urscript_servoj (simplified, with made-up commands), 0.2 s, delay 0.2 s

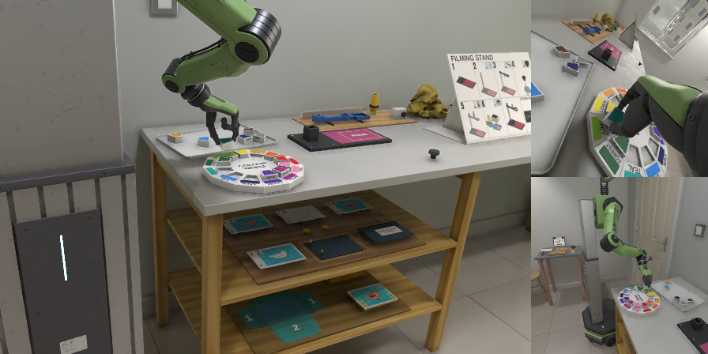R joints -39 49 115 -95 125, 192 -488 77, -3 -15 -99, -16 -98 15, 17, tips 16 24 124, 16 68 125, 6 45 63, -10 43 56. Torso joints 806. Base. Camera -940 90 488, 78 -49 -38, -51 -86 6
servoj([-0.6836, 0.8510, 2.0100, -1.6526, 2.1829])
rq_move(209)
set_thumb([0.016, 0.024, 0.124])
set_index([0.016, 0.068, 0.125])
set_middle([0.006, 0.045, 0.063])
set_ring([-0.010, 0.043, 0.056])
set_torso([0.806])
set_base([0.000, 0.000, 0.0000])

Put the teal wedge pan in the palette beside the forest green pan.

servoj([-0.9788, 0.9142, 2.1414, -1.5076, 2.3305])
rq_move(249)
set_thumb([0.017, 0.038, 0.121])
set_index([0.017, 0.055, 0.121])
set_base([0.000, 0.000, 0.0001])
